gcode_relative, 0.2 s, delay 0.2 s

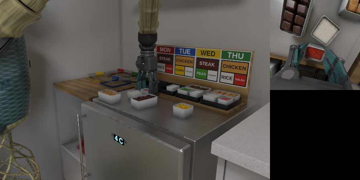R 661 -147 47, 0 0 -100, -13 99 0, 66. Base. Camera 76 -925 315, 53 80 -27, 83 -56 -1

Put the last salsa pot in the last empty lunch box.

G4 P0
